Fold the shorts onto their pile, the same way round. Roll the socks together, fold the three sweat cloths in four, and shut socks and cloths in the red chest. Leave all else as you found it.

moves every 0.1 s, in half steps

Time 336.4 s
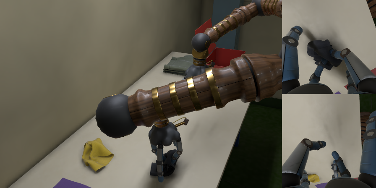C528 R562670556500600499497499400035t500473679i643500660m500527679r357500661e648572610 L521703485517598493592481465009t500514679i616500677m499486677r384500677e482591398

L492486500494496482500
L490488502493494480500
L484490502491494478500m500527482e504510508
L480492503491492476500e504512510
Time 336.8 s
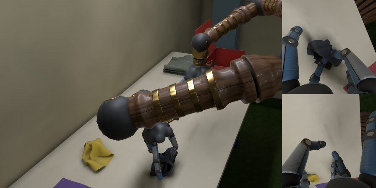C528 R562670556500600500497499400035t500473679i643500660m500527679r357500661e648572610 L518701486533594489589465470008t500514679i616500677m500486677r384500677e483593398

L480492503493492476500
L482492504493492474500
L482490502493492474500
L482494502493494476500
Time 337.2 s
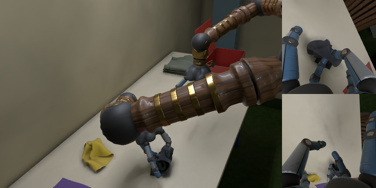C528 R562670556500600500497500400035t500473679i643500660m500527679r357500661e648573610 L515699487551585487582447478008t500514679i616500677m500487677r384500677e484597399

L476502503493494480500
L476508505495492480500
L476508503496492482500
L476508503496494482500
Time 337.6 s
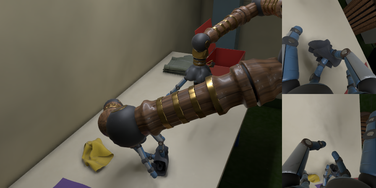C528 R562670556500600500497500400035t500473679i643500660m500527679r357500661e648573610 L510700488564576487574435484008t500515680i616500677m500487677r384500677e487603404

L476508503496494482500
L476508505496494482500
L476508505496494482500
L482508502498494486500
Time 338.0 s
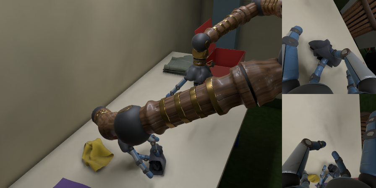C528 R562670556500600500497500400035t500473679i643500660m500527679r357500661e648572610 L504702490575566488565424490008t500515680i616500677m500487676r384500677e491608412

L492504498
L498498496500500498500
Le500494516
hold
